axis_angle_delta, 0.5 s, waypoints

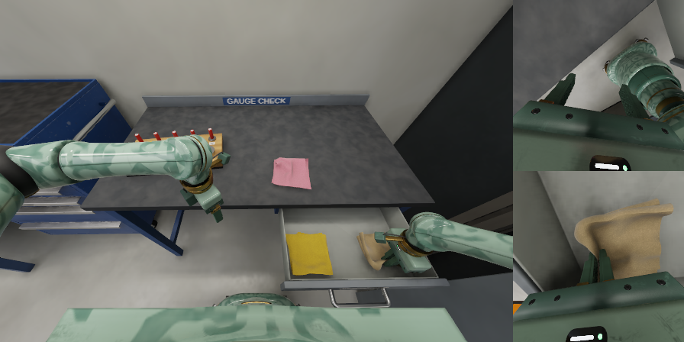R 263 -432 716, -14 1 -99, 99 0 -14, 6. L 372 131 896, 0 0 -100, -77 -64 0, 80. Base. Head 0 52. Camera 150 0 1343, 62 0 -79, 0 -100 0

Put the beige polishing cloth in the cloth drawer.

right position: -0.4 0.0 0.2; rotation: -0.25 0.90 0.37 0.1; gripper: 2.9
left position: 0.0 0.0 0.0
base: 0.0 0.0 0.0
